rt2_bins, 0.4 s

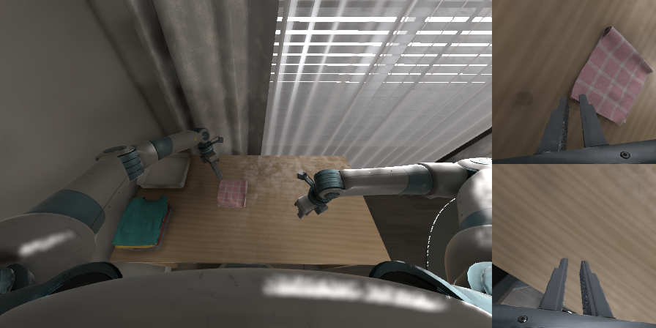R 355 -240 913, 0 0 -100, 42 -91 0, 20. L 605 149 805, -29 -25 -92, -74 -56 38, 18. Base. Head 0 54. Camera 129 -1 1592, 58 0 -82, 0 -100 0

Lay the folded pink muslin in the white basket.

0 128 128 128 128 128 128 215 128 126 141 139 118 137 220 128 128 128 128 128
